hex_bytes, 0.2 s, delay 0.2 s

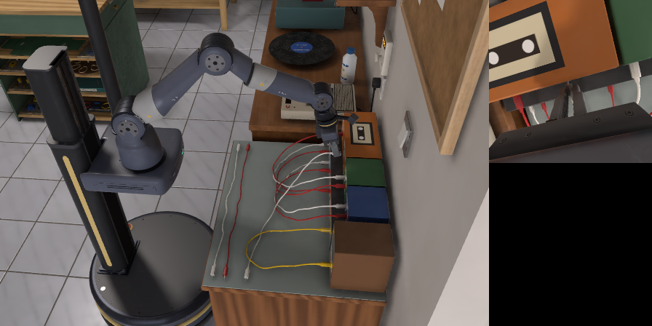R 255 1026 1153, 28 96 -4, -12 -1 -99, 11. Base. Camera 1154, -3 68 73, 100 5 0

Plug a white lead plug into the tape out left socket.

85080380B800800800FFF7FC800800
